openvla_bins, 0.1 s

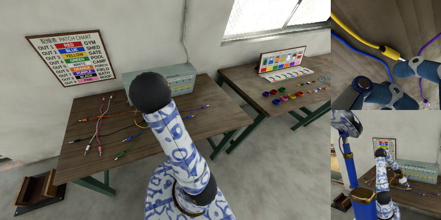R 23 52 833, 24 38 89, 59 -79 18, 27, tips 0 28 102, 16 9 133, -16 9 133. Base. Camera 705, 0 -66 -75

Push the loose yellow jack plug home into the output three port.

123 130 134 128 130 131 48 128 128 128 128 128 128 128 128 128 128 128 128
